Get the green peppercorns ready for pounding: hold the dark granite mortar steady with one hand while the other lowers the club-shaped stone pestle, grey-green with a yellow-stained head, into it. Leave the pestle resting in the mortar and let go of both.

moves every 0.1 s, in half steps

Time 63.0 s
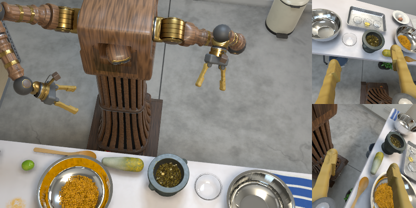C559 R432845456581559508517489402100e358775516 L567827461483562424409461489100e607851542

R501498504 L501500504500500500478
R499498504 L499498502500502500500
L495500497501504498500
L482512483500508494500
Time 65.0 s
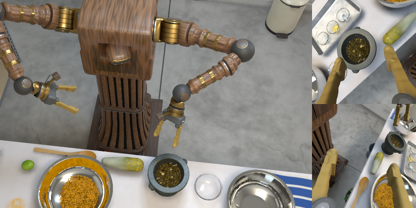C559 R432845457581559508517489402100e358775516 L521866421475581446423516561078e598803497

L425568478502542469500
L426568484502542469500
L426568489500540469500e393498397
L429568495500540469500
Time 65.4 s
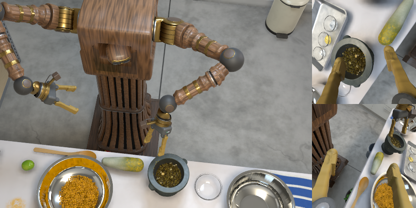C559 R432845456581559508517489402100e358775516 L510877417477585453442527577078e585798482

L430568500502540469500
L431568504502540468500
L431568511502540468500
L432568515502540468500
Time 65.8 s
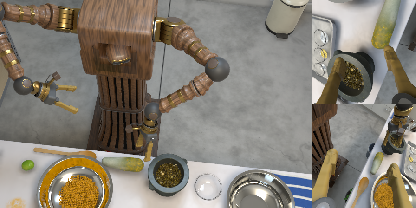C559 R432845456581559508517489402100e358775516 L499888417483589458466534587078e570798470

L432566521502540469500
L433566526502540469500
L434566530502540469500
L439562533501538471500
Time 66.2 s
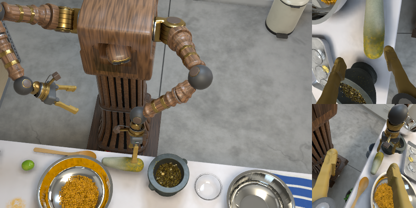C559 R432845457581559508517489402100e358775516 L488899420490592463492537593078e554800463

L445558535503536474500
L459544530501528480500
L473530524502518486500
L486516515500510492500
